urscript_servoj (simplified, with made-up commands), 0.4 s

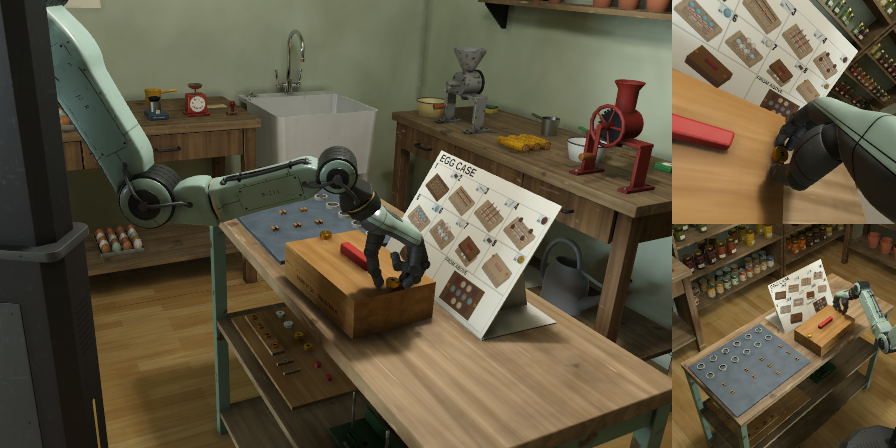R joints 87 21 87 7 -71 -13, 154 -630 108, -1 0 -100, 26 -96 0, 34, tips 19 30 148, 31 82 150, 8 83 149, -13 48 79. Torso joints 785. Base. Camera -1001 -585 674, 93 6 -37, 8 -100 4
servoj([1.5191, 0.3621, 1.5111, 0.1229, -1.2408, -0.2206])
rq_move(180)
set_thumb([0.019, 0.030, 0.148])
set_index([0.031, 0.082, 0.150])
set_middle([0.008, 0.083, 0.149])
set_ring([-0.013, 0.048, 0.079])
set_torso([0.785])
set_base([0.000, 0.000, 0.0000])

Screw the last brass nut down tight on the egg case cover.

servoj([1.6189, 0.4740, 1.3341, 0.4795, -1.3742, -0.8489])
set_ring([-0.013, 0.049, 0.079])
set_base([0.000, 0.000, -0.0001])
